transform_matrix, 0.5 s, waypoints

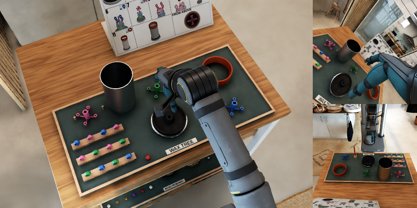R 464 24 273, 0 0 -100, 100 0 0, 81, tips 13 -10 103, 20 89 104, 5 90 105. Base. Camera 103 209 968, 43 -19 -88, -41 -91 -1
matrix: 0.000 1.000 -0.001 0.464 1.000 0.000 -0.001 0.024 -0.001 -0.001 -1.000 0.273; gripper: 0.081; thumb: 0.013 -0.010 0.103; index: 0.020 0.089 0.104; middle: 0.005 0.090 0.105
base: 0.000 0.000 0.000

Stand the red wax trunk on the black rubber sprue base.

matrix: -0.001 1.000 0.000 0.443 0.972 0.001 0.237 -0.015 0.237 0.000 -0.972 0.253; gripper: 0.049; thumb: 0.013 0.009 0.105; index: 0.020 0.066 0.105; middle: 0.005 0.070 0.105
